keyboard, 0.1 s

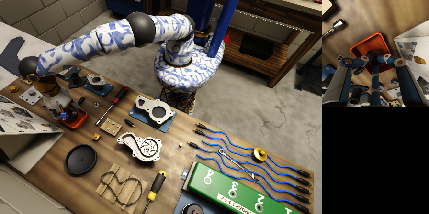R -347 625 363, 0 100 1, -100 0 -5, 14, tips 0 -16 146, 12 7 145, -13 7 145. Base. Camera 671, 5 84 55, 100 -5 0

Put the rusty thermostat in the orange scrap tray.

> thumb 0 -2 1 index 2 2 1 middle -2 2 1
